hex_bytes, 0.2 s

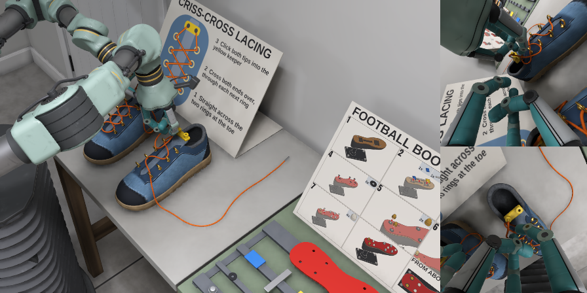R -121 866 956, 20 98 -1, -44 8 -90, 15, tips 0 24 115, 10 6 147, -10 6 147. L -157 847 1040, 72 44 -53, -70 48 -54, 22, tips 0 -28 100, 12 -7 147, -12 -7 147. Base. Camera 1000, 0 70 72, 100 0 0

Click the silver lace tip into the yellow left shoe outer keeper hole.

80380985D800800800E51800800800800800800800800800800800800800800800D968007FF80E800800800800800800800800800
